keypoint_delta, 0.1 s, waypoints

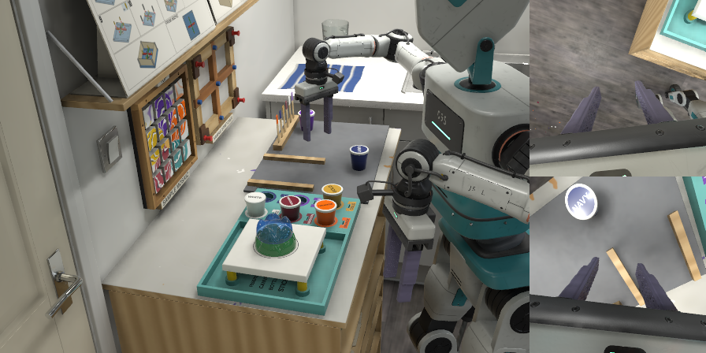R 113 834 1777, 0 100 -1, -82 0 -58, 69. L 207 776 971, -10 100 -2, -17 0 98, 64. Base. Camera 953, -3 48 88, 100 6 0

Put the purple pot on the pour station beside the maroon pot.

R494499588493500512498501505 L499500500501500500501500500 B500500500
